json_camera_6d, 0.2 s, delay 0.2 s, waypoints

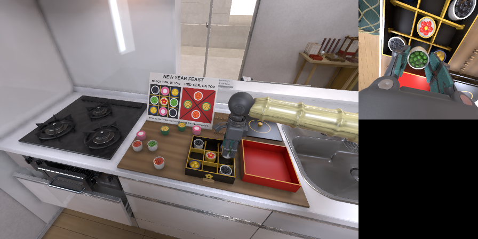R 218 128 706, 0 79 61, 22 -60 77, 48. Base. Camera 653, 0 -79 -61
{"arm": {"position": [0.218, 0.128, 0.706], "rotation": [-0.975, -0.136, 0.174, 0.220, -0.598, 0.771], "gripper": 0.048}, "base": [0.000, 0.000, 0.000]}

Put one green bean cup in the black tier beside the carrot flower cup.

{"arm": {"position": [0.219, 0.148, 0.722], "rotation": [-0.976, -0.132, 0.173, 0.218, -0.601, 0.769], "gripper": 0.047}, "base": [0.000, 0.000, 0.000]}
